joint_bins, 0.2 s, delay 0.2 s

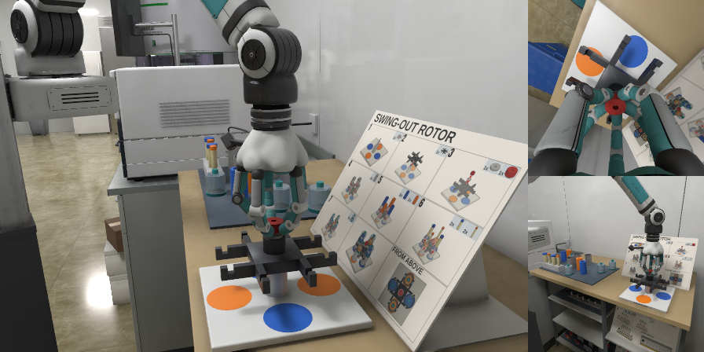R joints 71 49 89 0 42 -28, 258 -560 132, 0 0 -100, 73 -68 0, 23, tips 0 -20 145, 18 -7 146, 12 15 146, -11 17 145, -20 -5 146. Torso joints 839. Base. Camera -87 -1059 376, 53 80 -27, 83 -56 -3

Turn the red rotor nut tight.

128 128 128 128 128 201 15 128 128 128 128 128 128 128 128 128 128 128 128 128 128 128 128 128 128 128
